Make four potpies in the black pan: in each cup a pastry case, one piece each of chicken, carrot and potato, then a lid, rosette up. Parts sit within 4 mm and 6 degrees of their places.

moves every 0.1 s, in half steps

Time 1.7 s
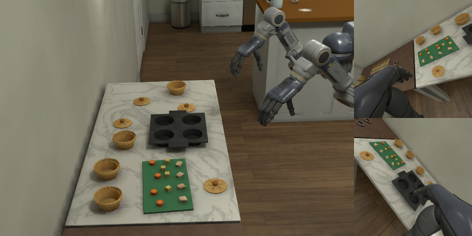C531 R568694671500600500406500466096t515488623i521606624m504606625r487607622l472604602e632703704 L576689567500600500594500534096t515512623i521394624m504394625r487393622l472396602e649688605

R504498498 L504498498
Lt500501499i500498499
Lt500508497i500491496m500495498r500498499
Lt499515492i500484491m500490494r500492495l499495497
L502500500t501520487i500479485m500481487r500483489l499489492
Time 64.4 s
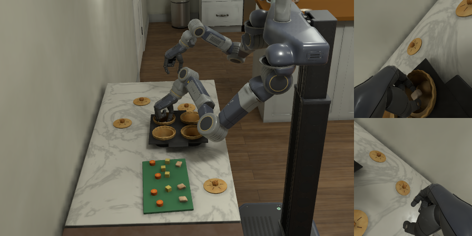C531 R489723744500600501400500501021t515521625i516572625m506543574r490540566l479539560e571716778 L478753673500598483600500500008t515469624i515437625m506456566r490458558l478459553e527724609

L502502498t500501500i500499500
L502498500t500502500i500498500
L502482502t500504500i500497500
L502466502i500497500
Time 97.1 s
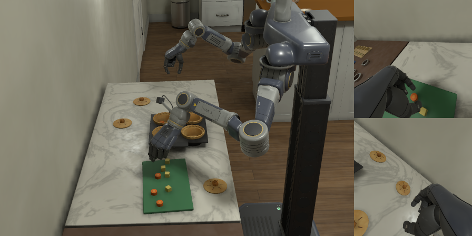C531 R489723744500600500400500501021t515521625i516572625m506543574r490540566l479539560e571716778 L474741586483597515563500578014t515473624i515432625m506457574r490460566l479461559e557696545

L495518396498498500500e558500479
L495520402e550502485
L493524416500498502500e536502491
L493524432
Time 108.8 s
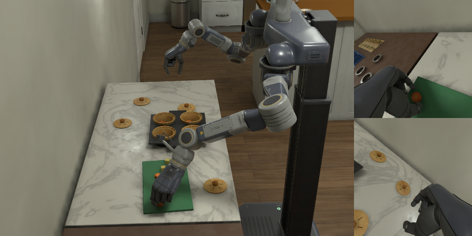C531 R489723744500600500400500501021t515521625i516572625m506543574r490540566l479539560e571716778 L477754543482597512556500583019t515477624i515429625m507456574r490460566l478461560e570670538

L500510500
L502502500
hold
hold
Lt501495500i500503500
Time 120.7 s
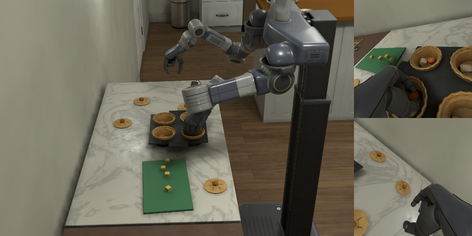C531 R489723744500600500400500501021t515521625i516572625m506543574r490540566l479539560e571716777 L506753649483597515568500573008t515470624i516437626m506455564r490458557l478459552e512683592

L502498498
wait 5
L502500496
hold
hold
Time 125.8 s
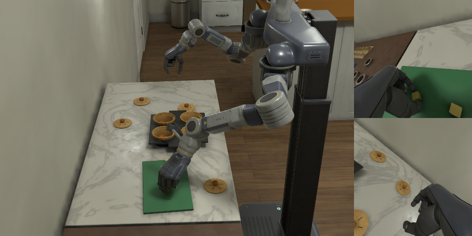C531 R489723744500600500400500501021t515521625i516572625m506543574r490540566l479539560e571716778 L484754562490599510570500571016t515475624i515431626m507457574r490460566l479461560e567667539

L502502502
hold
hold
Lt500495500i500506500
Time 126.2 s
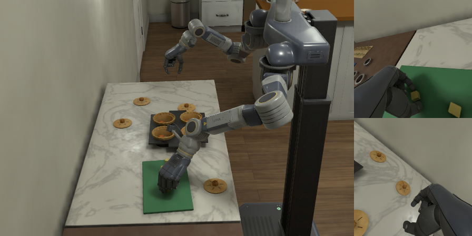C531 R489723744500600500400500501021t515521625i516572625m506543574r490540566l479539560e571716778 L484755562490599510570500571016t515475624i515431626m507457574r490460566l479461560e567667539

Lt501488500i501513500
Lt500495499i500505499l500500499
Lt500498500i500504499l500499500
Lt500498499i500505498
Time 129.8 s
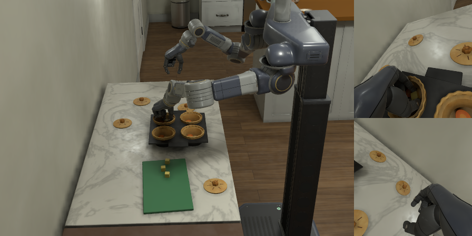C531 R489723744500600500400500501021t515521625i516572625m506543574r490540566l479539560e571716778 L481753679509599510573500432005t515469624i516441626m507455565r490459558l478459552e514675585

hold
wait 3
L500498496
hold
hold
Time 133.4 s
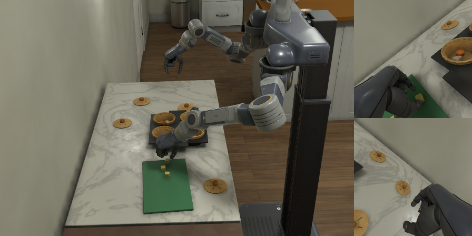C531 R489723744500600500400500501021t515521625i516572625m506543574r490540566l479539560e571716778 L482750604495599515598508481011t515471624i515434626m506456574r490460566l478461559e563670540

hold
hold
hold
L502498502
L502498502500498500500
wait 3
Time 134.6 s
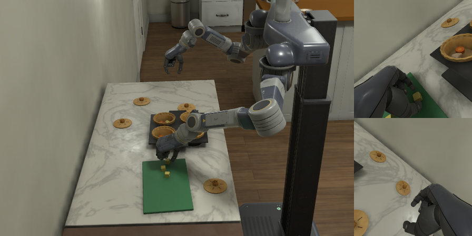C531 R489723744500600500400500501021t515521625i516572625m506543574r490540566l479539560e571716778 L482753604495599515598508481016t515475624i515432625m506456574r490460566l478461559e563675540

L500512500
hold
hold
Lt500495500i500505500
Lt500488500i501512500
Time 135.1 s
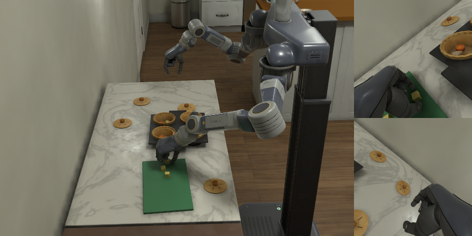C531 R489723744500600500400500501021t515521625i516572625m506543574r490540566l479539560e571716778 L482755604495599515598508481015t515474624i515432626m506456574r490460566l478461559e562676540

Lt500495499i500505499m500500499r500500499
L502498500t501492498i501508497m500500497r500500497l501499498
Lt501492498i501507497
Lm500500497r500500497l501499497
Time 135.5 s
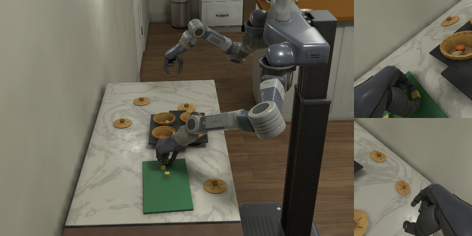C531 R489723744500600500400500501021t515521625i516572625m506543574r490540566l479539560e571716778 L482755604495599515598508481005t515468624i516439624m506456572r490460564l479460558e562676540

L502496502500502502500i501506499m500500497r500500497
L504484502m500500497r500500497l500500498
L508468508500504500500m500500497r500500497l500500498e498464500
L518460532500508500500m500500497l500500498e486462506
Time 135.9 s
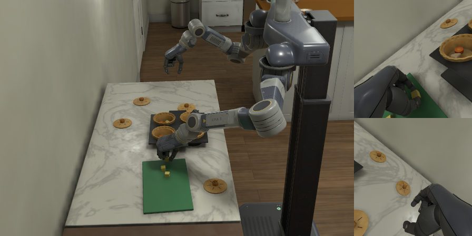C531 R489723744500600500400500501021t515521625i516572625m506543574r490540566l479539560e571716778 L483751605494599516598509480004t515467624i516439625m506456568r490460560l479460555e563673540

L527458560500512500500
L535464582500516500500m500500497r500499498l500499498
L537472591500518500500
L539478597500520500500e448512523
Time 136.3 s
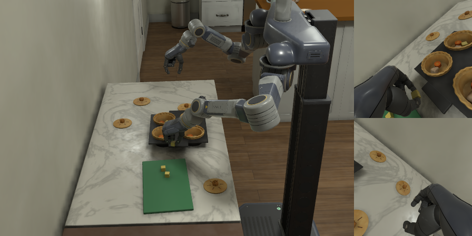C531 R490723744500600500400500501021t515521625i516572625m506543574r490540566l479539560e571716777 L490744621496599516595509469004t515467624i516439625m507456565r490459558l478459553e557671541

L539484599500522500500r499498499e440508525
L539488601500524500500e434514531
L539490601500524500500e431518539
L537494599500522500500e427520547
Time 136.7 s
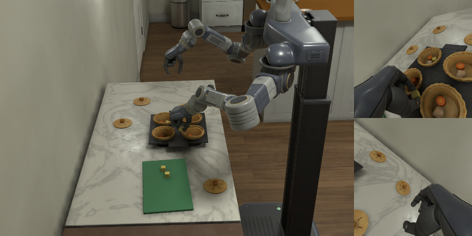C531 R489723744500600500400500501021t515521625i516572625m506543574r490540566l479539560e571716778 L498741644499599516588509453004t515467624i516439625m507456565r490458557l478459552e543674549

L537498599500522500500e425524559
L537504601502522500500e427528567
L537508597502520500500e433530573
L533516590500518500500e441532575
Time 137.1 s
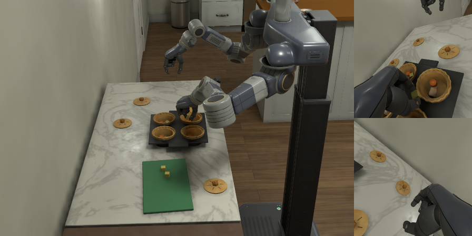C531 R489723744500600500400500501021t515521625i516572625m506543574r490540566l479539560e571716778 L506742666502599516579509439004t515467624i516439625m507456565r490458557l478459552e527680563

L529526576500514500500e455538569
L523536552500510500500e473536550
L512540530500506502500
L506538514
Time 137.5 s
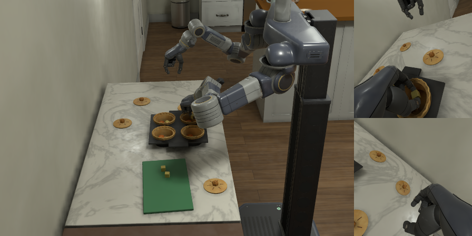C531 R489723744500600500400500501021t515521625i516572625m506543574r490540566l479539560e571716778 L510749679503599515573508432004t515467624i516439625m507456565r490458557l478459552e520688575

L504530504502502500500
L502516500
hold
hold
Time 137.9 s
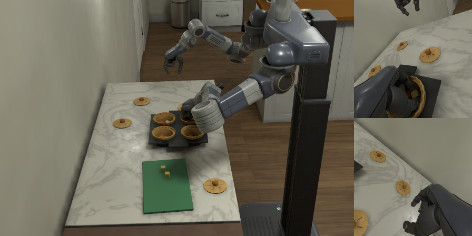C531 R489723744500600500400500501021t515521625i516572625m506543574r490540566l479539560e571716778 L511754680503599516573509432004t515467624i516439625m507456565r490458557l478459552e520692576

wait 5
L502500498t500497499i500503499
Lt500499500i500501500
L502502498t500502500i500498500
L502498498t500503500i500497500
L502482496
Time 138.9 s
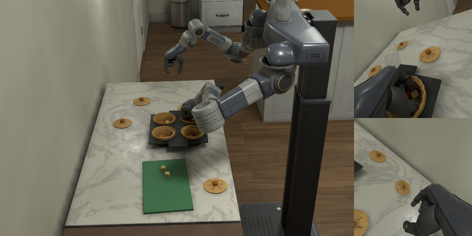C531 R489723744500600500400500501021t515521625i516572625m506543574r490540566l479539560e571716778 L511754679503599516573509432007t515469624i516437625m507456565r490458557l478459552e521692575

L500466492i500499500
L498456482500496500500t500501500m500500502r500500502l500500502e500462488
L494454470500492500500m500499504l500500503e506456476
L485460446500488498500i499500500m500501504r500502506l500500503
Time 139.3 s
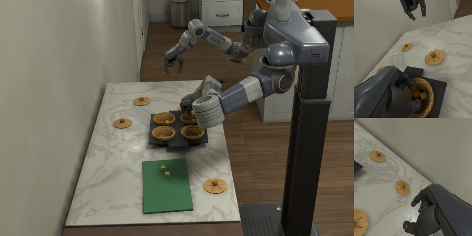C531 R489724744500600500400500501021t515521625i516572625m506543574r490540566l479539560e571716778 L510745676502599516575509434009t515470624i516436625m507456566r490458559l478459554e521685572

L475468422500482498500m500500503l501502505
L469478406498476498500m500500502r500501504l501502503
L467484400498474496500m500500502l501501503e561466431
L467490398500474496500m500500502r500500502e567464437
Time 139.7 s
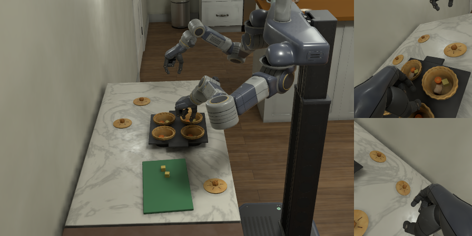C531 R489723744500600500400500501021t515521625i516572625m506543574r490540566l479539560e571716777 L503740657502599516585507448010t515470624i515436625m507456570r490460564l479461558e533678557

L467494398498472498500m500500502e567474445
L465498398498470498500m500500502e565478455
L465500400498470498500m499500502e563478459
L465504400498470496500m499500502e556484471
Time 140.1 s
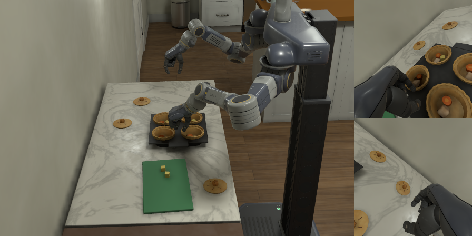C531 R489723744500600500400500501021t515521625i516572625m506543574r490540566l479539560e571716778 L494739634500599515595505468009t515470624i515436625m507456572r490460566l479461559e548672546

L465506400500470496500m500500502e554488475
L463508401500472498500e550490479
L465512400498472498500m500500501e540494485
L467516404498474498500e534496488
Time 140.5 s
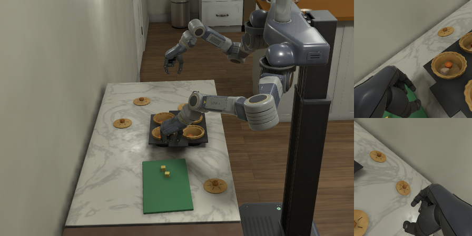C531 R489723744500600500400500501021t515521625i516572625m506543574r490540566l479539560e571716778 L486741612499599515599502490009t515470624i515436625m506456574r490460566l479461559e559670541

L469518410498476498500e524496492
L473520424498480498500
L479524440498486498500
L487526462500490500500
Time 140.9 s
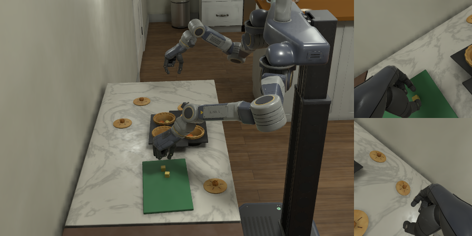C531 R489723744500600500400500501021t515521625i516572625m506543574r490540566l479539560e571716777 L480746595499599514600500505009t515470624i515436625m506456574r490460566l479461559e563671539

L494522480500494500500
L498512492
hold
hold
hold
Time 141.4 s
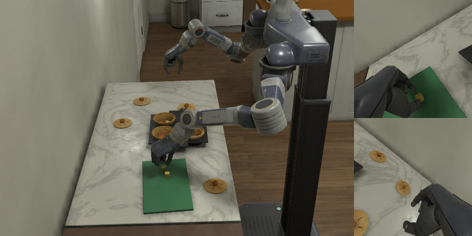C531 R489723744500600500400500501021t515521625i516572625m506543574r490540566l479539560e571716777 L479750592499599514600500507009t515470624i515436625m506456574r490460566l479461559e564673539

hold
L502498502
hold
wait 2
L502510500t500505500i500496500
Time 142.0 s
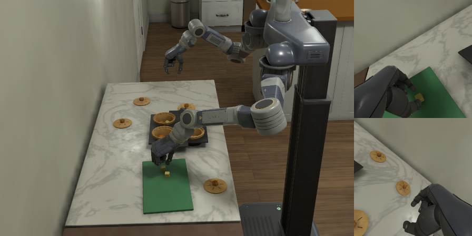C531 R489723744500600500400500501021t515521625i516572625m506543574r490540566l479539560e571716777 L479749592499599514600500507009t515470624i515436625m506456574r490460566l479461559e564673539

L502522500
L502524502
L502520502i500498500
L502512502
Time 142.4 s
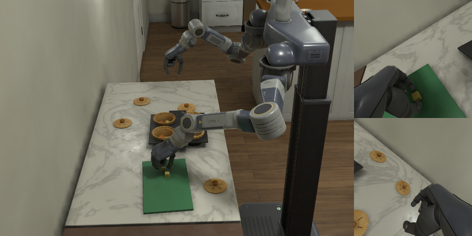C531 R489723744500600500400500501021t515521625i516572625m506543574r490540566l479539560e571716777 L479754592499599514600500507016t515475624i515432625m506456574r490460566l479461559e563677540

hold
hold
hold
L500498500t500491500i500508500
L500498498500498500500t501488500i501512500
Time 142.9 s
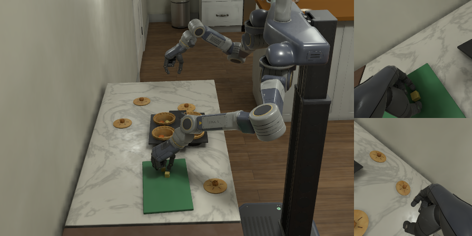C531 R489723744500600500400500501021t515521625i516572625m506543574r490540566l479539560e571716777 L478755593499599514600500507014t515474624i515433626m506456574r490460566l479461559e563678540

Lt500493500i500508500
Lt501495499i501505499m500500499r500500499l500500499
Lt501494497i501506497m500500497r500500497l500500497
Lt501493498
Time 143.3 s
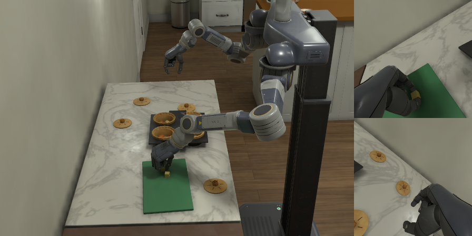C531 R489723744500600500400500501021t515521625i516572625m506543574r490540566l479539560e571716777 L478755592499599514600500508005t515468624i516439626m506456573r490460564l478461558e563678540

L502490502500502500500t501491498i501508498m500500497r500500497e496486500
L502474502500504500500m500500497r500500497l501499498e494468500
L502462518500512500500m500500497l501499498
L503454544500520502500t500493498m500500497r500499497l501499498
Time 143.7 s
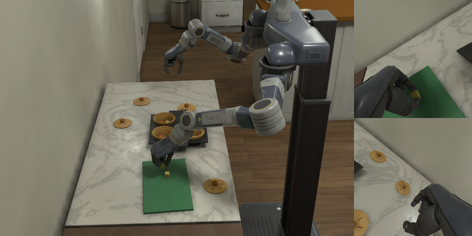C531 R489723744500600500400500501021t515521625i516572625m506543574r490540566l479539560e571716778 L478750594500599514600500504004t515467624i516439626m506456569r490460561l479460555e562673540

L503456566500528500500
L503464580500532500500m500500497r500499498l500500498e456468519
L503474586500534500500
L503482584500536500500
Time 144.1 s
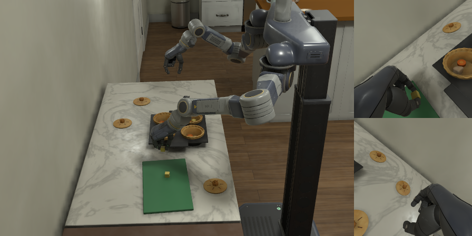C531 R489723744500600500400500501021t515521625i516572625m506543574r490540566l479539560e571716777 L479742611503599513598500480004t515467624i516439626m506456566r490459558l478459553e554666543

L501488582500536500500t501492498m500499498r500499499l500499499
L501492584500534500500e446498529
L503496586502534500500e444502535
L503502586502536500500e445510537
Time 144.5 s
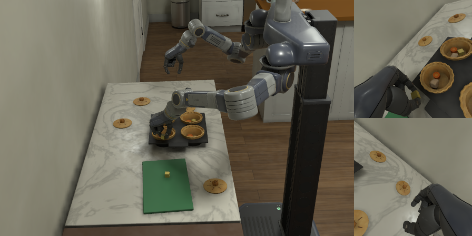C531 R489723744500600500400500501021t515521625i516572625m506543574r490540566l479539560e571716778 L479741629506599512589500455005t515467624i516439626m506455564r490458558l478459552e542666550

L505510586500534500500
L507520580500530500500
L507532562500524500500
L507542538500516502500e472534524
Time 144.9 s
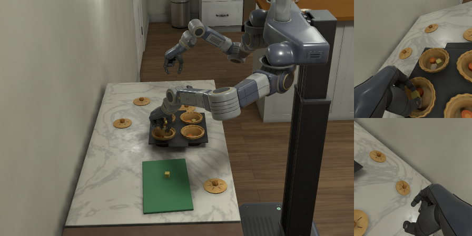C531 R489723744500600500400500501021t515521625i516572625m506543574r490540566l479539560e571716777 L480745646509599510576499435005t515467624i516439626m506455564r490458558l478459552e531672558

L506544518502508502500e484524516
L506536506e494520506
L504522500
L504508500500500500500
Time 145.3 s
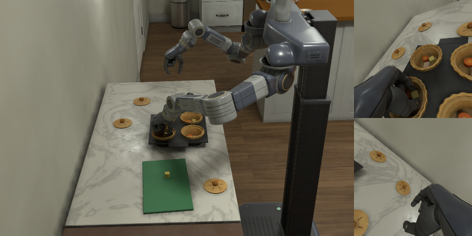C531 R490723744500600500400500501021t515521625i516572625m506543574r490540566l479539560e571716778 L481753649509599510574500432005t515467624i516440626m506455564r490458558l478459552e529676560

hold
hold
L502500498t501494498i501506498
Lt500498500i500502500
Lt500501500i500499500
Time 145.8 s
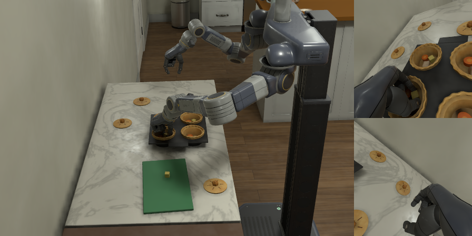C531 R489723744500600500400500501021t515521625i516572625m506543574r490540566l479539560e571716778 L481754649509599510574500432005t515467624i516439626m506455564r490458558l478459552e529676560

L500498500t500502500i500498500
L500484498t500503500i500497500
L500466494t500503500
L498454486500496500500t500502500i499498500m500500502r500501502l500501501
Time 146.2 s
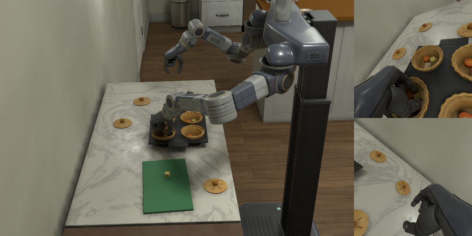C531 R489723744500600500400500501021t515521625i516572625m506543574r490540566l479539560e571716778 L480750649509599510574500432010t515470625i516436626m506455564r490458558l478459552e530675560

L500450474500492500500r500502503
L501456446500486500500m500502505r500503504l501502503e534466472
L503466420500480500500m500501504r500502503l501502503e551468459
L505478402500476500500r500500502l501501505e565476453
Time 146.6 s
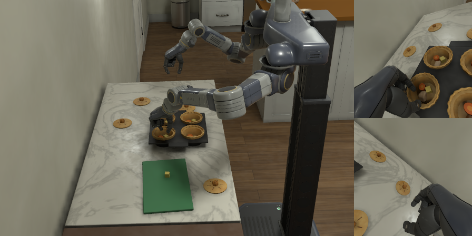C531 R489724744500600500400500501021t515521625i516572625m506543574r490540566l479539560e571716778 L480741637508599511580500440010t515471624i515435626m506457568r490461562l479461555e538668553

L507486396500472500500m500500502r500500502l500500504e571486453
L506494394500470500500m500500502r500500502e569490461
L507502396500470500500m500500502r500500502l500500502e568492467
L507506396500470500500m500500502e566496473
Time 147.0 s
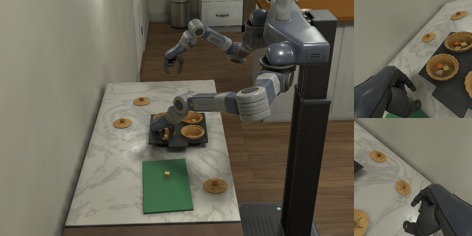C531 R490723744500600500400500501021t515521625i516572625m506543574r490540566l479539560e571716777 L481739614505599513592500460010t515471624i515435626m507457571r490461564l478461559e554665543

L507510396500472500500m500500502r500499501e562498479
L507516400500474500500m500500502r500499501e556502483
L507520408500474500500m500500502r500499501
L507524422500480500500
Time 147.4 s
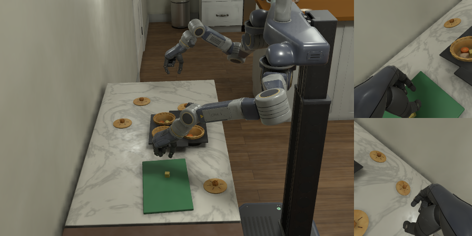C531 R489723744500600500400500501021t515521625i516572625m506543574r490540566l479539560e571716778 L482743592502599514598501480010t515471624i515435626m507457573r490460565l479461560e568665539

L505528440500486500500
L503528464498490500500
L504524484498492500500e498508500
L502514494e496498500
